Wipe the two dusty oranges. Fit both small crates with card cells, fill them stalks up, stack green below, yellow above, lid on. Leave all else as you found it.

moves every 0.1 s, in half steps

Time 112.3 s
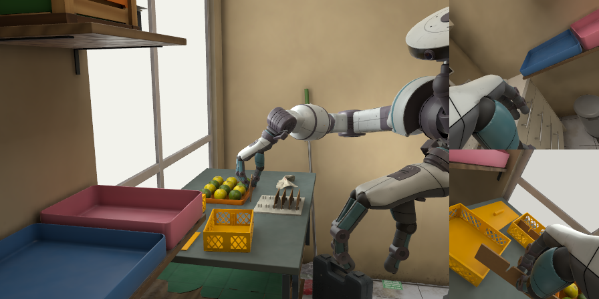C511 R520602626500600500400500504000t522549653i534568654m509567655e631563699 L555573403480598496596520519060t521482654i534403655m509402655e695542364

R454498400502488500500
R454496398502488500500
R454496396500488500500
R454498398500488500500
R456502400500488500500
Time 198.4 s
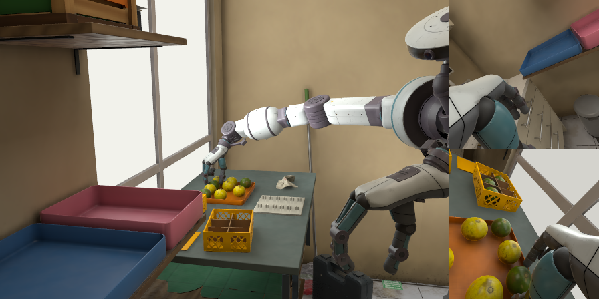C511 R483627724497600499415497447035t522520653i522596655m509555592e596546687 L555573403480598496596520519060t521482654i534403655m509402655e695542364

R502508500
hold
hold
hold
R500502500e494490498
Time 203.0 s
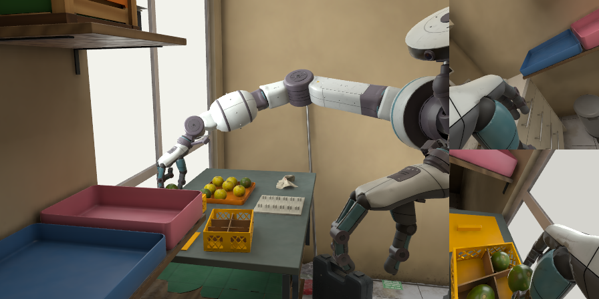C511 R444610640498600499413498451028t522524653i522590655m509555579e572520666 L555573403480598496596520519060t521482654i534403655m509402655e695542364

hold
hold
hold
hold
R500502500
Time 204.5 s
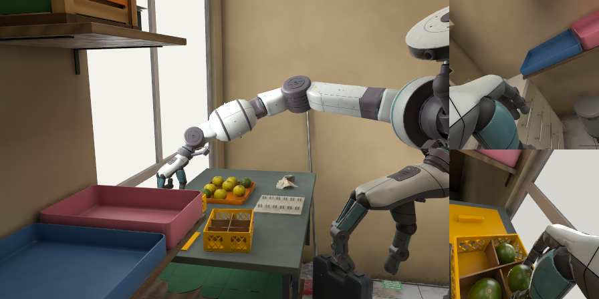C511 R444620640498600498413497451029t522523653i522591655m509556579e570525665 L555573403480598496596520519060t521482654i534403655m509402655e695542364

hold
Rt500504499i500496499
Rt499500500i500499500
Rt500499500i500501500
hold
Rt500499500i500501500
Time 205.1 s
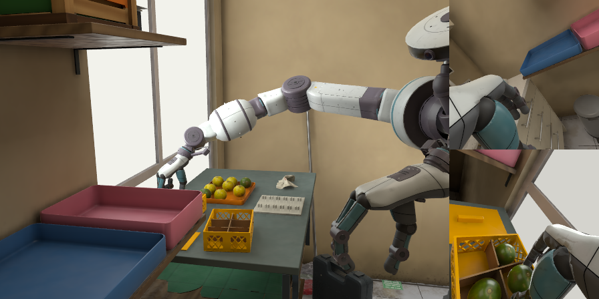C511 R444620640498600498413497451032t522522653i522593655m509556579e570525665 L555573403480598496596520519060t521482654i534403655m509402655e695542364

Rt500499500i500501500
Rt500498500i500502500
Ri500501500
R500484500
R500460502
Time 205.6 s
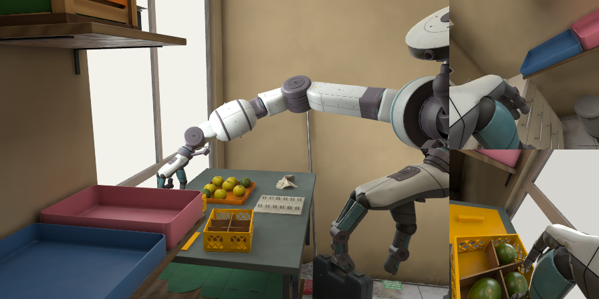C511 R444619640498600498413497451034t522520653i522594655m509556579e571525665 L555573403480598496596520519060t521482654i534403655m509402655e695542364

R502444504500510500500t500501500i500501500m500499505
R508450510500524500500m500498509
R513460517502534500500m500498509
R517472525502538500500t499501500i500499500m500500508
R521480531500538500500i500499500m500501505e511414480
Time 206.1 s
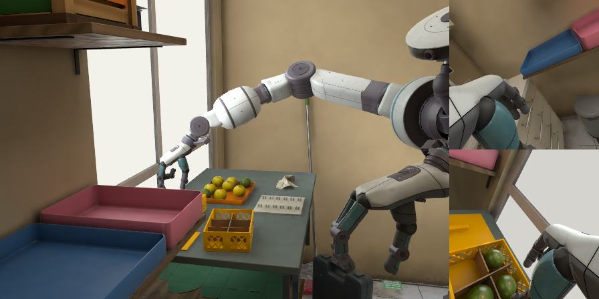C511 R446607644497600499405496470033t522521653i522595655m509553589e575509665 L555573403480598496596520519060t521482654i534403655m509402655e695542364

R525490539500538500500m500501504e505420474
R526496545502538500500e505428472
R530504547502538498500e499436466
R532506551502538498500e494434454
R532506551502538500500e486432439
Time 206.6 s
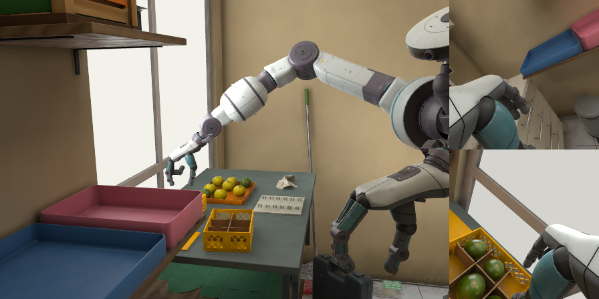C511 R453607655496600499400496504032t521522653i522594655m509554593e576491658 L555573403480598496596520519060t521482654i534403655m509402655e695542364

R530504547502536500500e479440431
R526504541502532498500e476454435
R523504537502528498500e486472459
R523506539502530498500e497484482
R528508547502534498500e502490494
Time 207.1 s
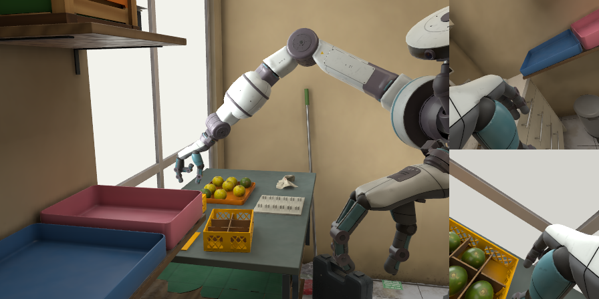C511 R460608666496600500405496532032t521522653i522594655m509554593e573481648 L555573403480598496596520519060t521482654i534403655m509402655e695542364

R530506549502538500500e504490496
R530504549502538500500e506492500
R530506549502538500500e511500514
R530504549502538500500e517506529
R530506549502538500500e519512535
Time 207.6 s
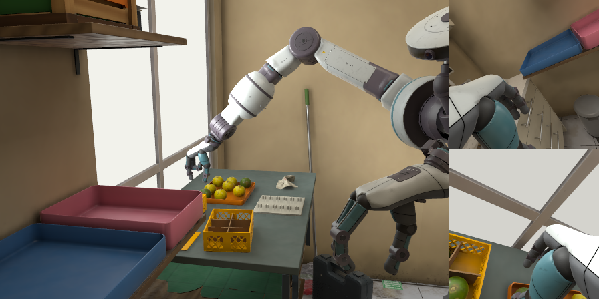C511 R467609678496600502419496558032t521522653i522594655m509554593e576481651 L555573403480598496596520519060t521482654i534403655m509402655e695542364

R528510547502538500500e517518535
R524518541502534500500e515526537
R519524531500526500500e513534539
R513532521500516500500e511538536
R510540512e509544536
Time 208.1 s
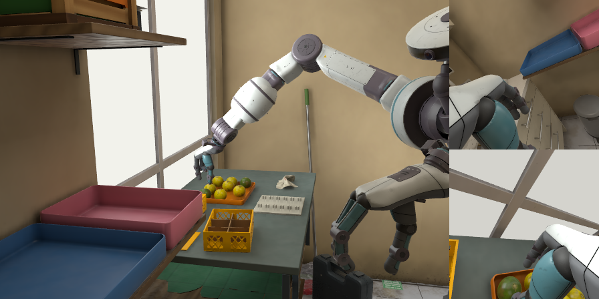C511 R473614689497600503439496579032t521522653i522594655m509554593e580488661 L555573403480598496596520519060t521482654i534403655m509402655e695542364

R502530504e507532526
R500514502e503516514
hold
hold
hold
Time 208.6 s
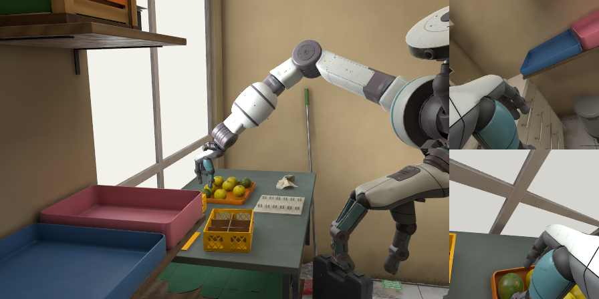C511 R474618690497600503440495580032t521522653i522594655m509554593e581492664 L555573403480598496596520519060t521482654i534403655m509402655e695542364

hold
R498526498t500499500i500502500e499530516
R496550498500500498500t500498500i500503500e491550518
R498562500e490548512
R496546500t500498500e486530499
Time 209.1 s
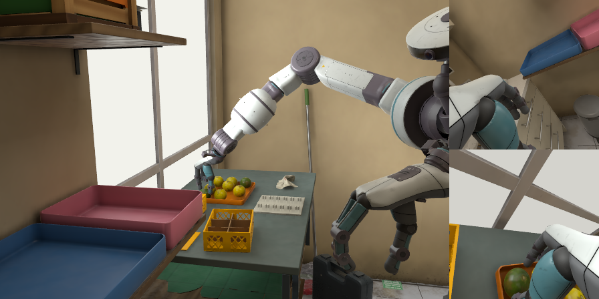C511 R473626689498600504440496580035t521520653i522596655m509554593e580499666 L555573403480598496596520519060t521482654i534403655m509402655e695542364

R498526498
R500508498
hold
hold
Rt501499500
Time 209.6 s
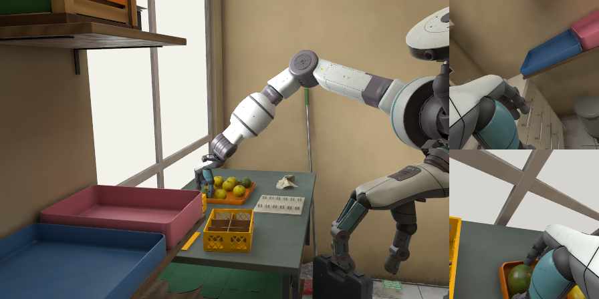C511 R473629689498600504440496580035t521520653i522597655m509554593e578501666 L555573403480598496596520519060t521482654i534403655m509402655e695542364

hold
hold
R500502498
Rt502498500
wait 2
Re508510512
Re519524529
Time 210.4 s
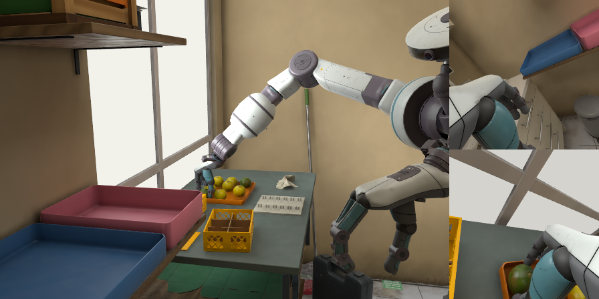C511 R473629689498600503439496579035t521520653i522597655m509554593e579502667 L555573403480598496596520519060t521482654i534403655m509402655e695542364

Rt503497501e530538543
R500502500e536546547
Re534546543
R498502498e533548539
Rt502497500e531548535
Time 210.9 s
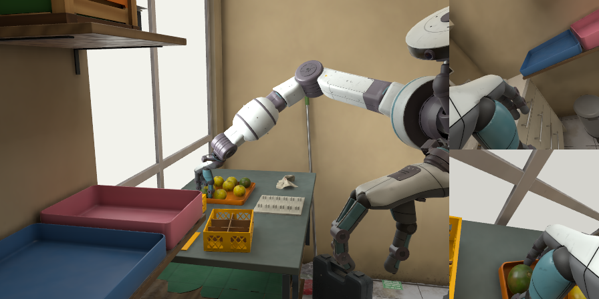C511 R473629689498600504440496580036t521519654i522597655m509554593e587512677 L555573403480598496596520519060t521482654i534403655m509402655e695542364

Re529546531
R498500498e527550529
Re527546525
Re525544521
Re523546521 Le500500502
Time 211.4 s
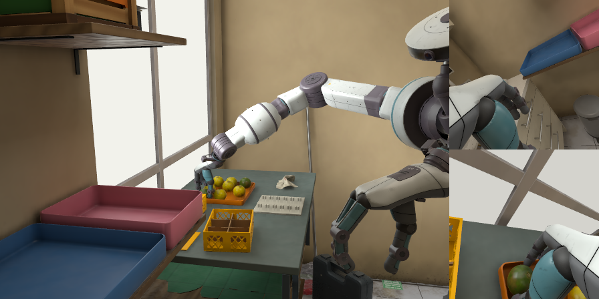C511 R473629689498600504440496580036t521519653i522597655m509554593e593524684 L555573403480598496596520519060t521482654i534403655m509402655e695542364

Re523546521
R500500500e518536513
R500500500500500502500t502498500
hold
hold
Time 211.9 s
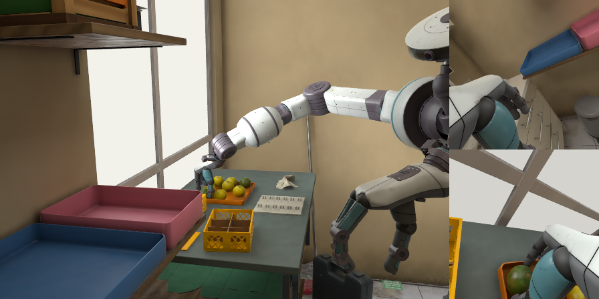C511 R473629689498600503440496580037t522518653i522597655m509554593e596531687 L555573403480598496596520519060t521482654i534403655m509402655e695542364

Rt501499500
hold
Rt500501500i500498500
Rt499505500i500495500
Ri500494500
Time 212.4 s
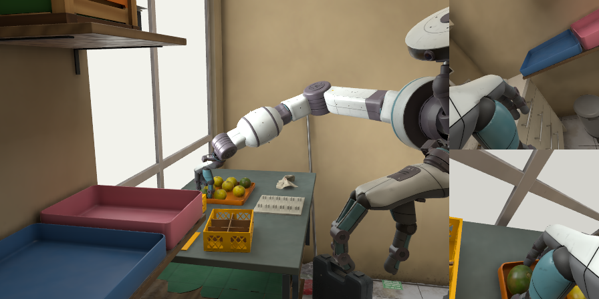C511 R473629689497600503440496580035t522519653i522595655m509554593e596531687 L555573403480598496596520519060t521482654i534403655m509402655e695542364

Ri500494500
Rt500501500i500497500
Rt501506499i501492499m500500498
Rt501512498i502488497m500499496
Rt501514498i502486497
Rt501516497i502485497m500500496
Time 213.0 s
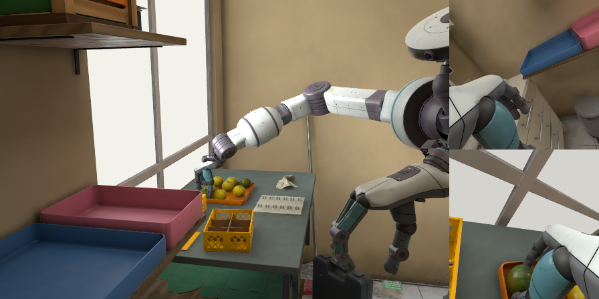C511 R473629689497600503440496580029t522522653i522590654m509554589e596531687 L555573403480598496596520519060t521482654i534403655m509402655e695542364

Rt501515498m500500496
R500500500m500500496
Rm500500496
R500496500
R500476500m500500496
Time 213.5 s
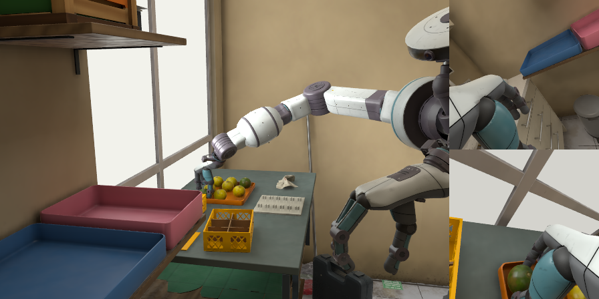C511 R473629689497600504440496580028t522523653i522590654m509554583e596531687 L555573403480598496596520519060t521482654i534403655m509402655e695542364

R498450500
R498422496m500501497
R497408486500502500500
R490416460500504500500
R481438431500506498500m500501499e471480481
